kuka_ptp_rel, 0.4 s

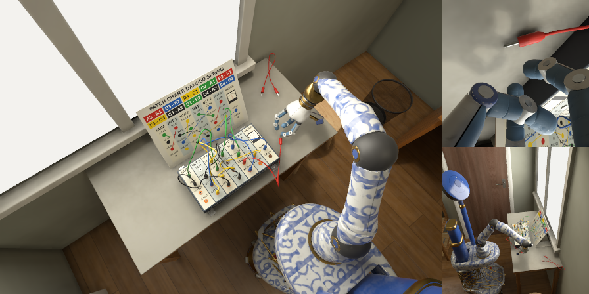R joints 21 28 -9 94 29 74 -136, 493 -111 48, 2 45 -89, -8 89 45, 26, tips 0 28 102, 15 9 146, -15 9 146. Torso joints 330. Base. Camera 267 357 995, 30 -22 -93, -58 -82 1

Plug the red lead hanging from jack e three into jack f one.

PTP_REL {A1 -7.77, A2 -16.07, A3 2.24, A4 15.98, A5 -17.38, A6 -18.79, A7 -12.80}
GRIP(25.9)
